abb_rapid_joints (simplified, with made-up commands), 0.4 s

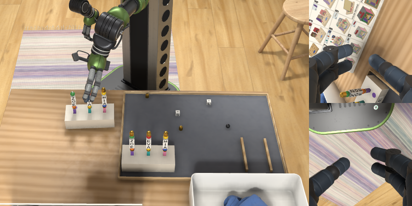R joints -20 -12 37 14 -63 10, 73 -199 641, 0 -1 -100, 100 0 0, 27, tips 0 -23 145, 12 22 147, -12 22 147. L joints 19 13 88 14 -79 23, 672 407 1063, 77 35 -53, -26 -59 -76, 21, tips 0 20 146, 12 -18 147, -12 -18 147. Torso joints 819. Base. Camera 1330 1181 2102, -54 -42 -73, -63 78 2
T_ROB_R: MoveAbsJ [-20.5,-12.0,36.6,14.1,-63.4,9.6], v10, fine, tool0;
T_ROB_R: g_MoveTo 27.4;
T_ROB_R: Set_thumb [0.0,-22.9,145.5];
T_ROB_R: Set_index [11.5,21.6,146.7];
T_ROB_R: Set_middle [-11.5,21.6,146.7];
T_ROB_L: MoveAbsJ [18.9,12.6,88.4,14.4,-79.1,22.9], v10, fine, tool0;
T_ROB_L: g_MoveTo 20.8;
T_ROB_L: Set_thumb [0.0,19.7,146.0];
T_ROB_L: Set_index [11.5,-18.3,147.0];
T_ROB_L: Set_middle [-11.5,-18.0,146.5];
Set_torso [819.4];
Set_base [0.0,0.0,0.0];

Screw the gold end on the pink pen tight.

T_ROB_R: g_MoveTo 27.2;
T_ROB_R: Set_thumb [0.0,-23.1,145.6];
T_ROB_R: Set_index [11.5,21.2,147.1];
T_ROB_R: Set_middle [-11.5,21.2,147.1];
T_ROB_L: MoveAbsJ [19.7,12.8,88.2,18.7,-80.1,40.0], v60, fine, tool0;
T_ROB_L: g_MoveTo 20.9;
T_ROB_L: Set_thumb [0.0,20.3,145.5];
T_ROB_L: Set_index [11.5,-18.4,147.2];
T_ROB_L: Set_middle [-11.5,-17.8,146.5];
Set_base [0.0,0.1,0.0];
